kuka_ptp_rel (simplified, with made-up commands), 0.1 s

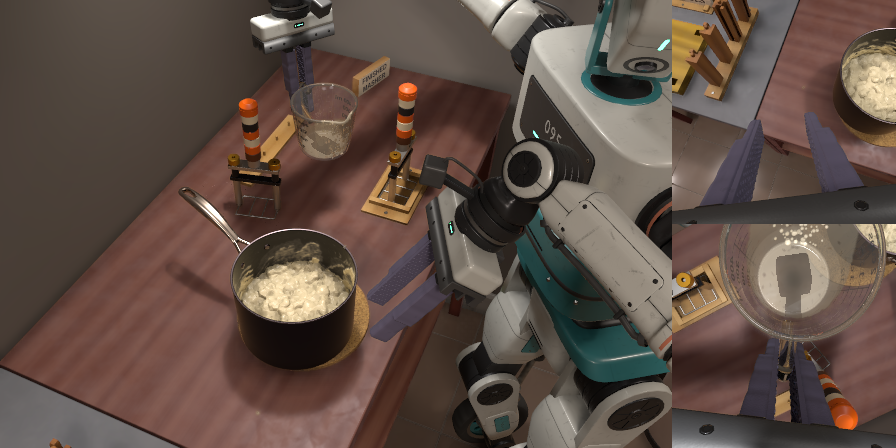R joints 122 57 -106 92 -64 98 -75, 452 -308 261, -6 14 -99, 94 33 -1, 12. L joints 126 60 -95 132 -89 82 64, 434 197 303, 56 -9 -83, -17 -99 0, 44. Torso joints 393. Base. Camera 587 686 941, -14 -71 -69, -98 19 0

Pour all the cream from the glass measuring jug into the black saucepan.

R: PTP_REL {A1 0.71, A2 4.82, A3 -0.30, A4 3.36, A5 -1.20, A6 -0.05, A7 3.86}
R: GRIP(0.0)
L: PTP_REL {A1 -0.07, A2 0.17, A3 -0.04, A4 -0.02, A5 -0.05, A6 -0.07, A7 -0.17}
